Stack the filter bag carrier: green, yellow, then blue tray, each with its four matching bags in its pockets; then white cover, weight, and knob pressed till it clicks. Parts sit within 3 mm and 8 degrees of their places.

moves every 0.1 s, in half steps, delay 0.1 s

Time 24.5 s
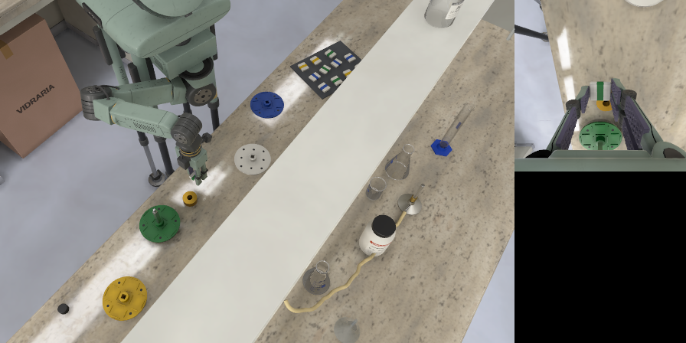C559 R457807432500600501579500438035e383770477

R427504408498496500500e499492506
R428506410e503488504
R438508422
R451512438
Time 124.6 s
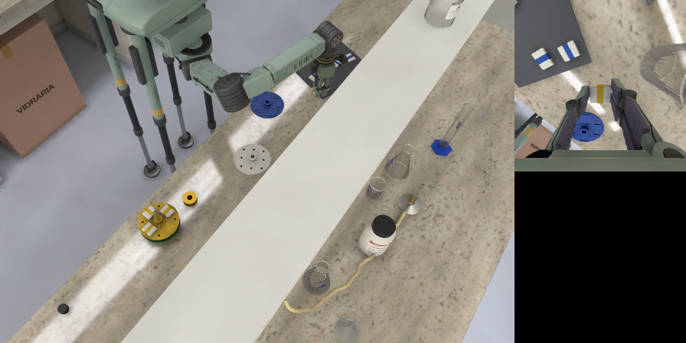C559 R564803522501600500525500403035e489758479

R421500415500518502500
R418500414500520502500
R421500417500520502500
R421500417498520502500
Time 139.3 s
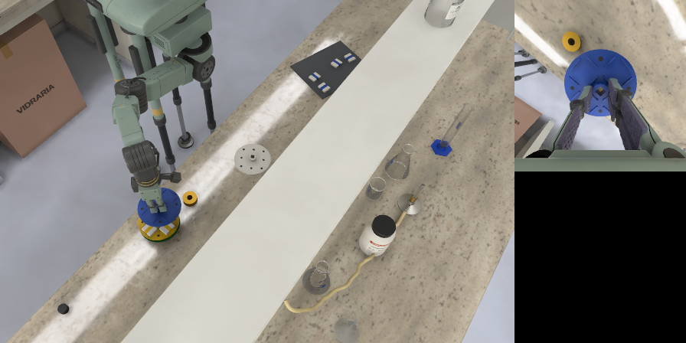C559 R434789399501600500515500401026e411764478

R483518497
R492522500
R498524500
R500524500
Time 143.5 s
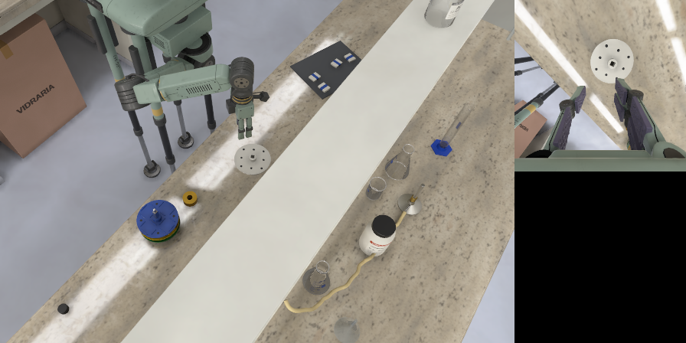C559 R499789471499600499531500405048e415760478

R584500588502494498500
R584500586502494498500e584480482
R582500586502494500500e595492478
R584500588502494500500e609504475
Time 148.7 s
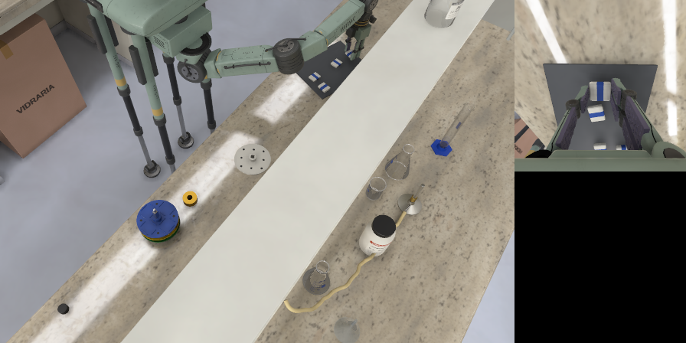C559 R606814585500600501557501418035e536771531

R474444472
R464452460
R454460452
R444468440498498500500
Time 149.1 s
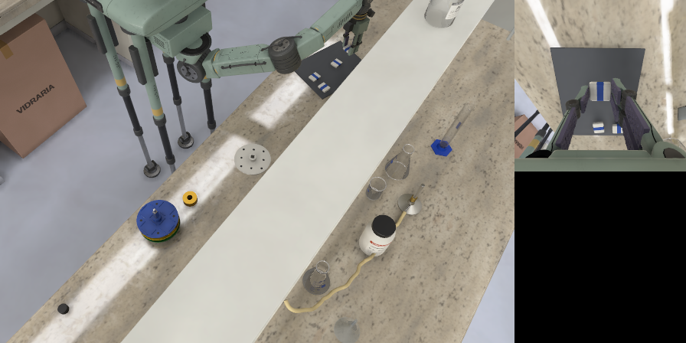C559 R600803579500600500557500418035e533765525

R436476433498496500500
R428484424500496500500
R421488415500496502500
R418494412500494502500
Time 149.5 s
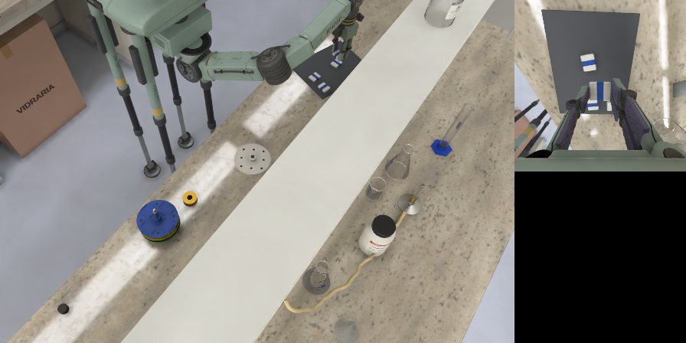C559 R587799565501600500559499419035e523760509

R418498414500494502500
R419502416500494502500
R418502414500494502500
R421502415
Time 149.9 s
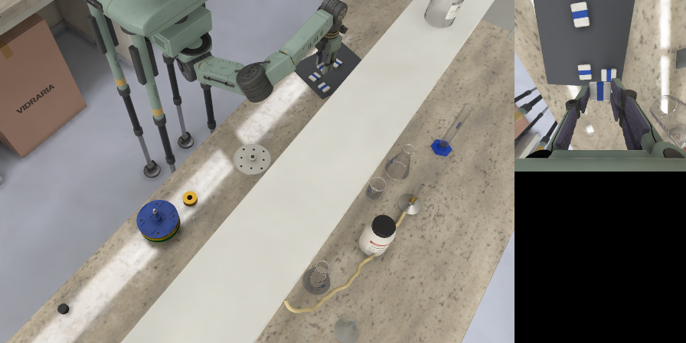C559 R570798547501600500562499421035e507759490

R421500415501496504500
R418500414501494504500
R418500414498494502500e412528446
R418502414498494502500
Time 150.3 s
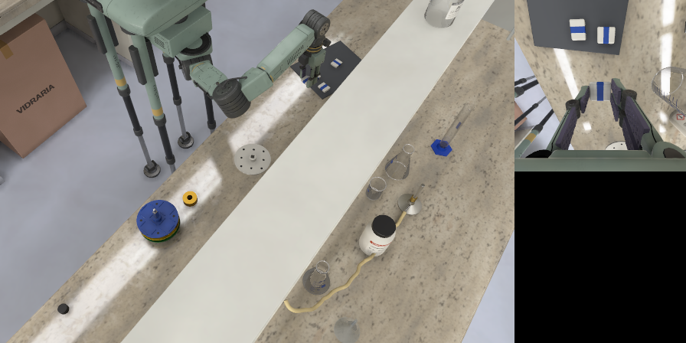C559 R554798530501600500565500424035e489762476

R421502415500494502500e395514461
R418500414500494502500e383502472
R419498416e384504479
R421500415500494502500e380500490
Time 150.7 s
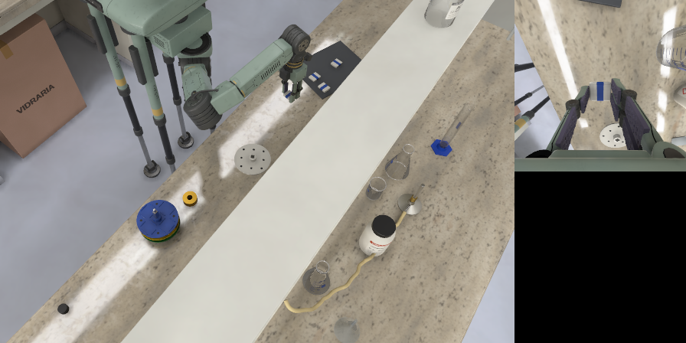C559 R537798512501600500568499426035e467766467

R421502415500494502500e382502498
R418500414498494502500e378494511
R418500414e387500516
R418500414500496500500e389496525
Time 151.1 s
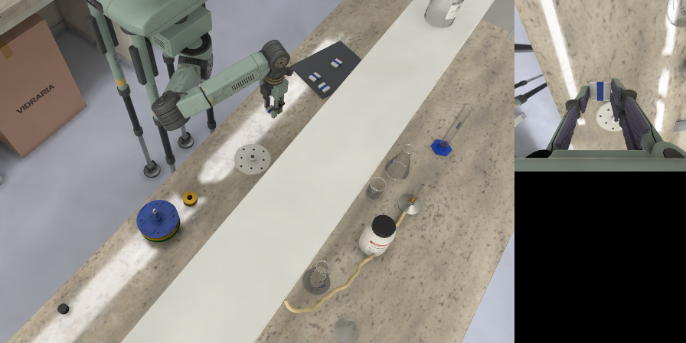C559 R520798495500600500570500429035e443767467

R421500415500494500500e399504527
R418500414500494502500e401494537
R421500415498494502500e415498537
R421500415498496500500e420494542
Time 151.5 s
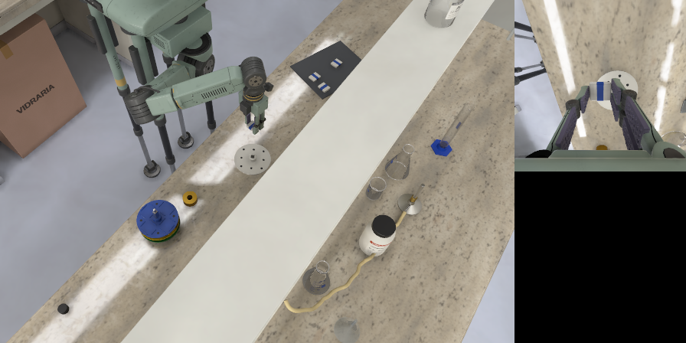C559 R504798478500600501573500432035e421767472

R421500415498494500500e431506536
R418500414e438500538
R419500416500494502500e448494538
R421500415500494502500e461502528
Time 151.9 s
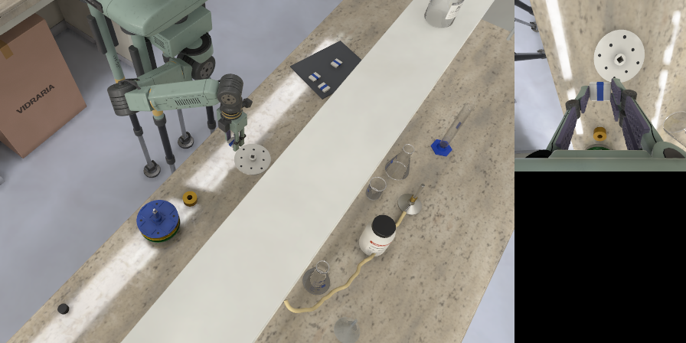C559 R487798460501600500575500434035e406767480

R421500417498494500500e466498527
R420502413498496500500e471492528
R421500415498496500500e477496521
R421500415498494500500e485508509
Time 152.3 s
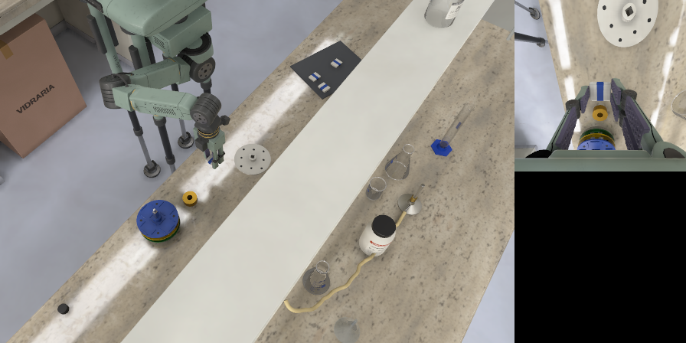C559 R471798443501600501578500437035e398766486

R421500415e492510502
R421502415498496502500e499490506
R423502417498496502500e505484503
R421504415e509496494
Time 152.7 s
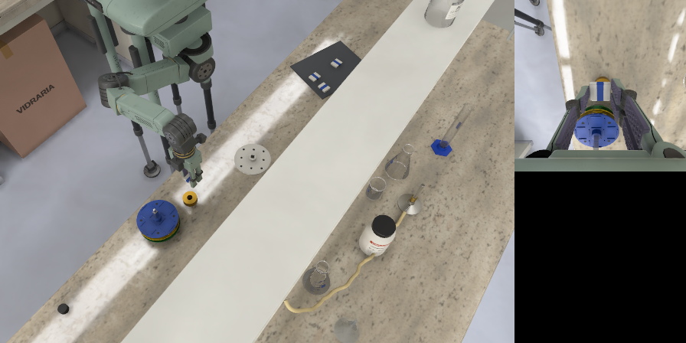C559 R454799426500600501580500440035e396767488

R423506415498498500500e515506483
R438510430
R453510446
R471512467
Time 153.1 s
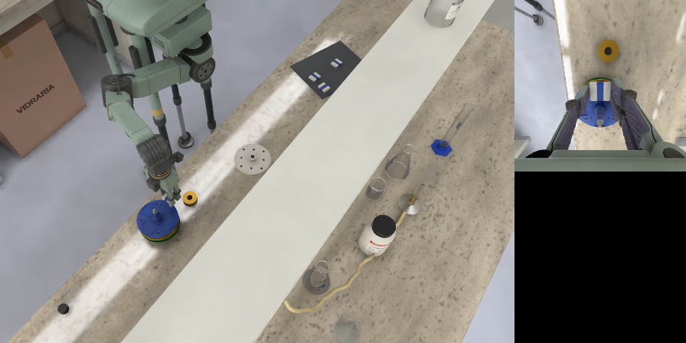C559 R440800410500600501580500441035e398767486

R486510480
R496508491
hold
hold
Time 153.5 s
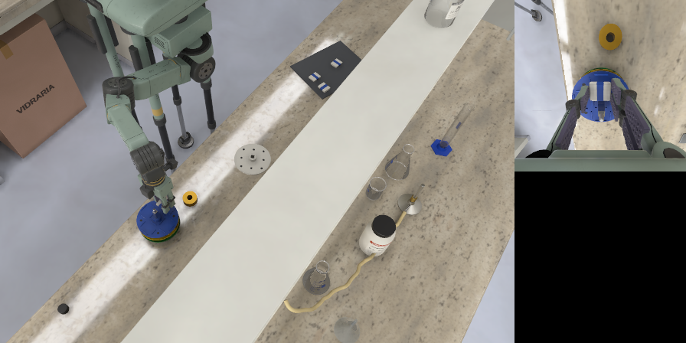C559 R436802407500600500580500441035e399769484

hold
R502516498
R503530495
R504536497
R502528500
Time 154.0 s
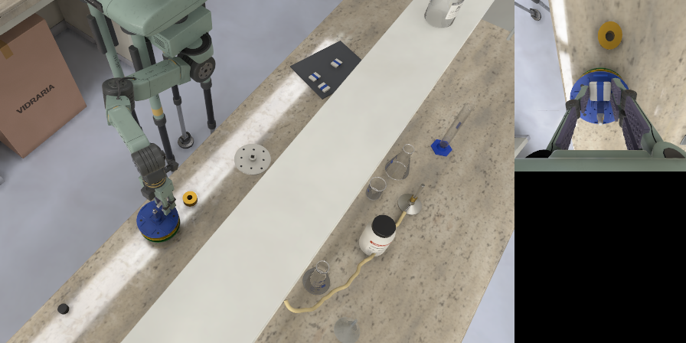C559 R437805406500600500580500441035e399770484

R500518500
R500510500500500500513
hold
hold
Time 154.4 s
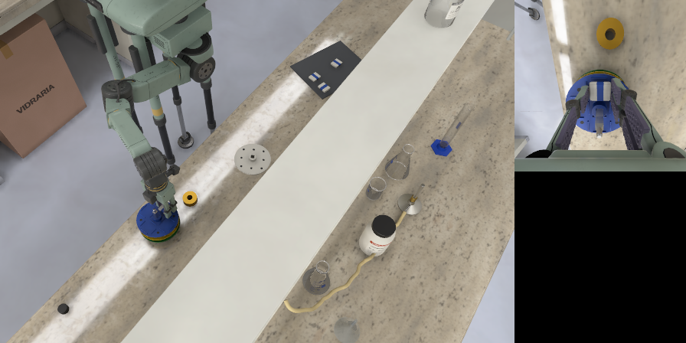C559 R437809406500600500580500441035e398772484

hold
hold
hold
hold
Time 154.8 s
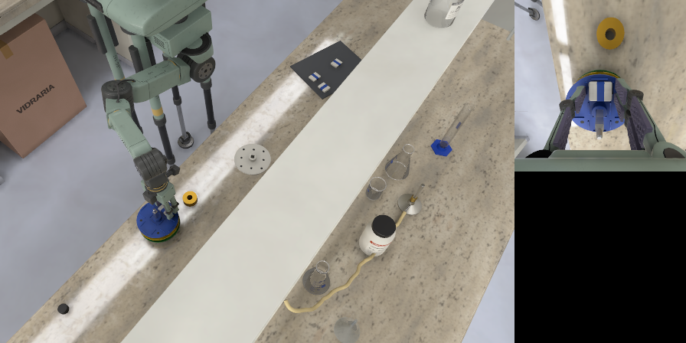C559 R437809406500600500580500441048e398772484

hold
R500488502
R505476505
R520470521
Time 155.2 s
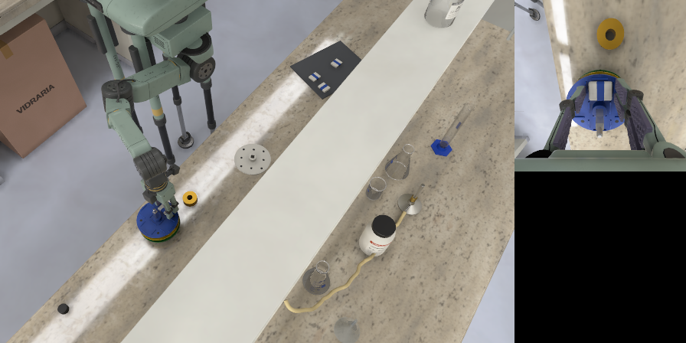C559 R437808406500600500580500440049e398772484

R538472538
R558476560
R571480574
R579484583502502500500
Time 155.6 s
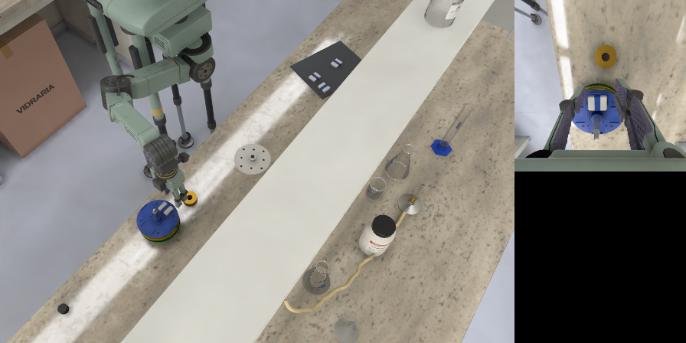C559 R446802415500600500580500441048e397769486

R581490582502504500500
R583496582502506498500
R583500582502506498500
R583500582
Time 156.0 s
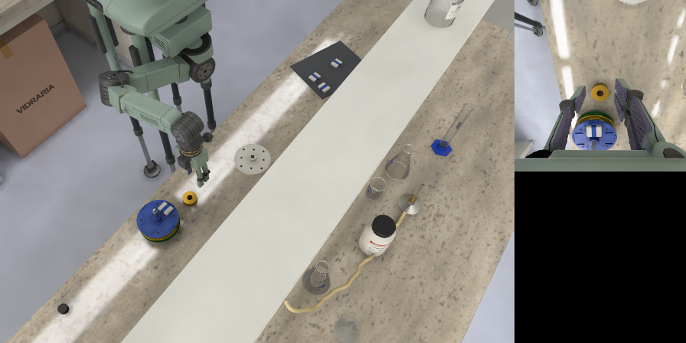C559 R463801432500600499579500438048e396765488

R583500584502504500500
R585500583502506500500e525494483
R585500581e530502474
R585500581502504498500e537500470
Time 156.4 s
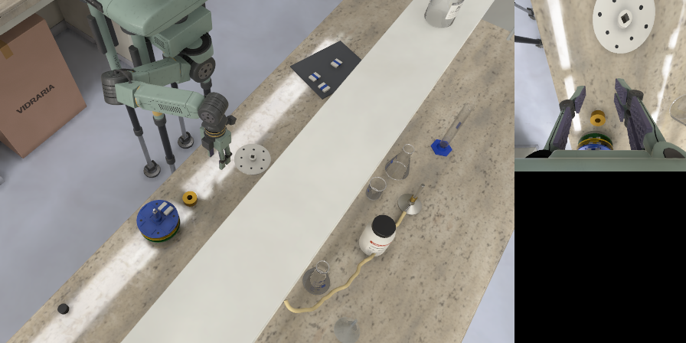C559 R479801449500600500576500436048e400763487

R585500581500506498500e545500467
R583500582e552502464
R583500582502504500500e559490468
R583500582502506500500
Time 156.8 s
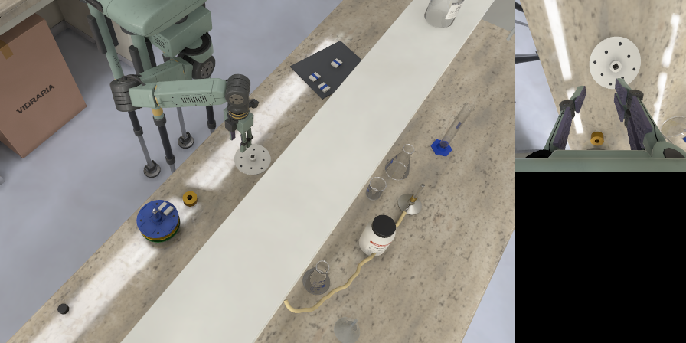C559 R497801466500600499575500433048e409763481

R583500582
R585500583502504498500e581492468
R583500580502506498500e587502467
R583500582e601512464
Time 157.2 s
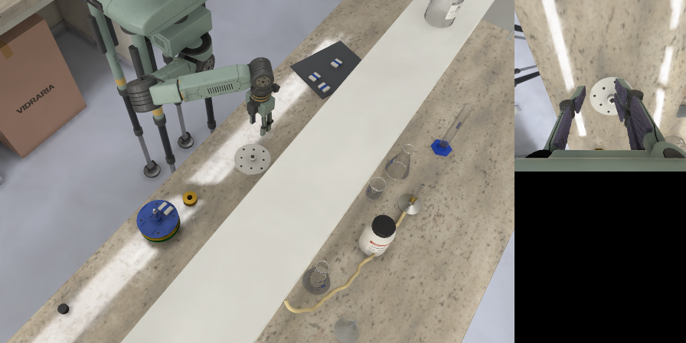C559 R513801483500600500572500431048e423758476

R583500582500504500500e604496478
R585500583500504500500e610500481
R583500580500506498500e610502489
R583500582502506498500e617512492
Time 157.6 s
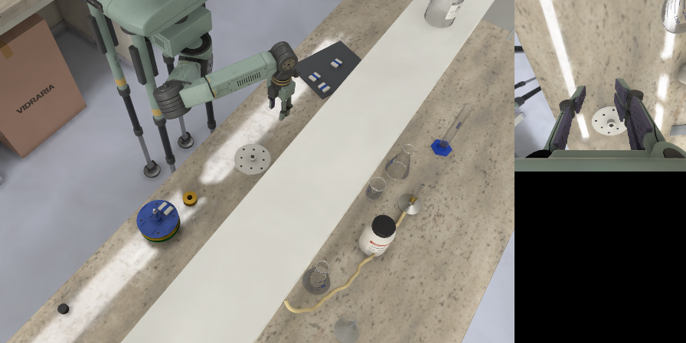C559 R530801500499600499570500428048e444758470

R583500582e616510502
R583500582502504500500e611496517
R583500580500506498500e610500524
R583500582500506498500e615510529
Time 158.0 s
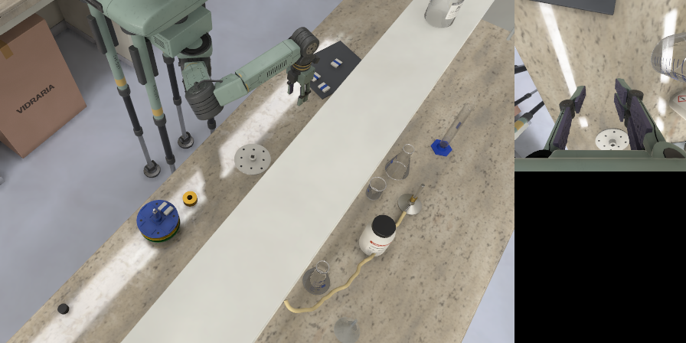C559 R547801516499600500567501426048e469759471

R583506582500504498500e611508536
R583512580500504498500
R578516577
R568524566502502498500
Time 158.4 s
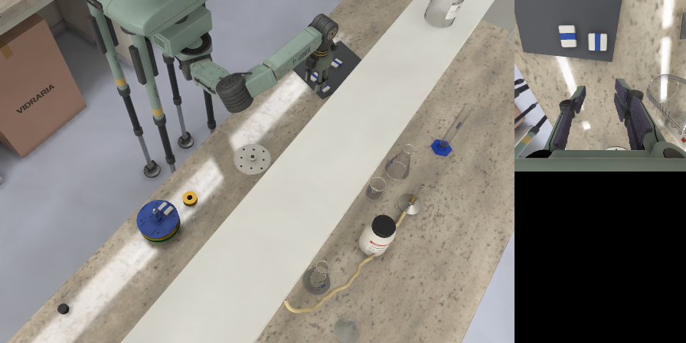C559 R564802533499600500564500423048e491759479

R557530554
R544536540
R530538527
R515532513
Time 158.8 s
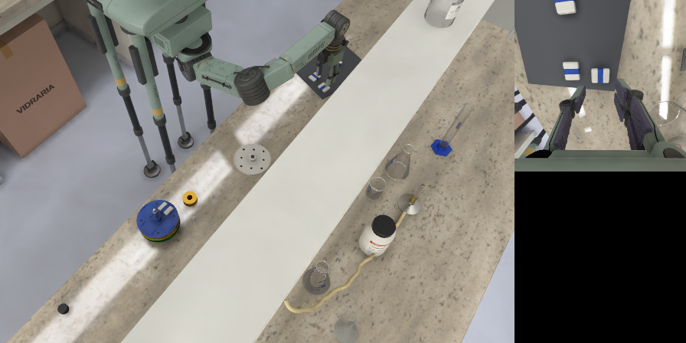C559 R575808544500600500564500423048e505760487

R507522505
R502512500
R500506498
R500502498
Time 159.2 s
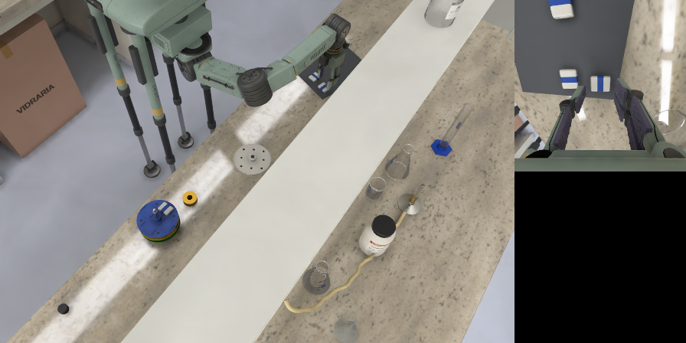C559 R576813545500600500564500423049e507763488

hold
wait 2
R500516500
R500530500500502500500
R500538500
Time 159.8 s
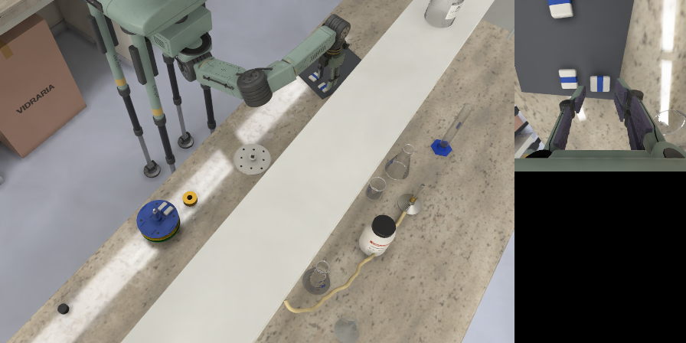C559 R576814545501600500564500423048e507763487

R500534500
R500524498
R500514500500500500485
R500506500
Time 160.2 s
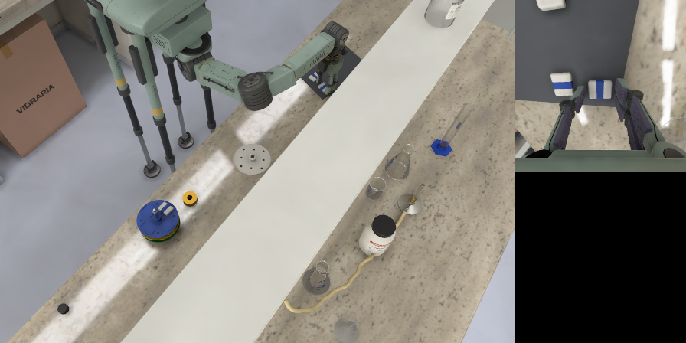C559 R576820545500600500563500423048e508766486

R500504500
R500502500
hold
hold
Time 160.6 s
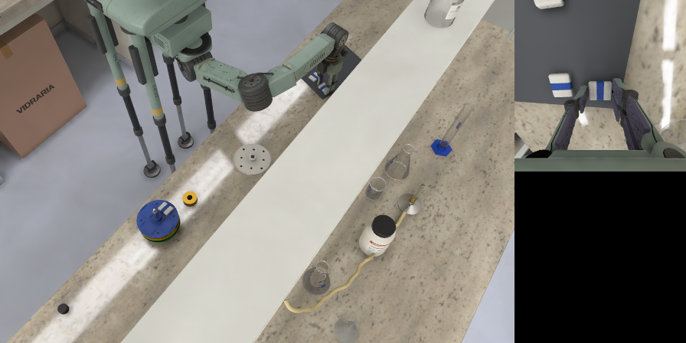C559 R576821545500600500563500423038e508766486

hold
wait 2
R500488500
R498470500
R495450497
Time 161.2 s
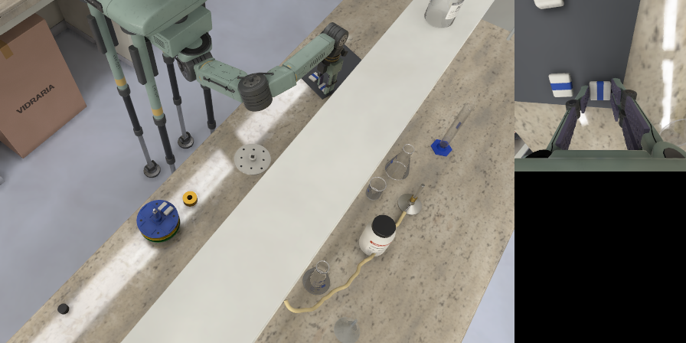C559 R576821545500600500563500423035e508766486

R492440491
R486440480498502502500
R477444474498504502500
R467452464500506500500
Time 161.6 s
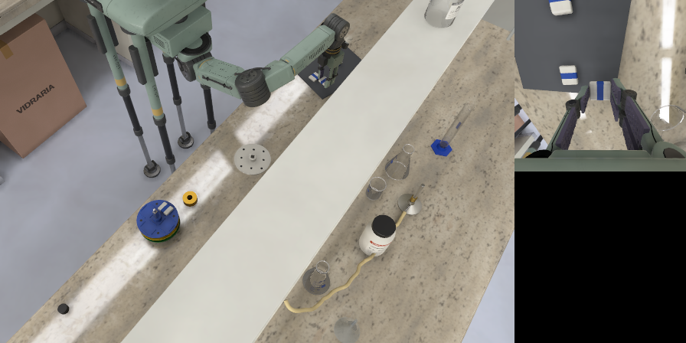C559 R575810543500600500563500422035e505761487

R458460453500508500500
R448468443500512500500
R440474434500516500500
R430482424500518502500
